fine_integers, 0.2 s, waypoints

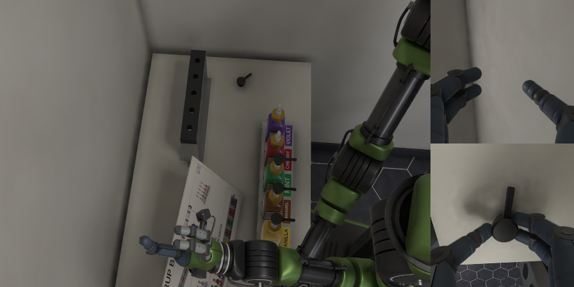R 188 302 32, 1 -5 -100, 29 -96 5, 22, tips 0 -19 144, 12 20 146, -12 21 146. L 460 324 735, 45 12 88, 85 23 -47, 50, tips 0 34 146, 12 -33 147, -12 -33 147. Base. Camera 311 484 1548, 13 -39 -91, -96 -29 -1
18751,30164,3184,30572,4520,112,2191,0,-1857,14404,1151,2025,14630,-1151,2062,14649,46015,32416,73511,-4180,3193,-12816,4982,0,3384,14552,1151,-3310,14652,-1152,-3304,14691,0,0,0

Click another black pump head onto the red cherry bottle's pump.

18080,28919,11184,30562,4512,107,763,0,476,13308,1151,-65,13835,-1151,-40,13851,46002,32429,73518,-4162,3181,-12850,5114,0,3411,14556,1152,-3327,14669,-1151,-3353,14692,-7,-14,-1
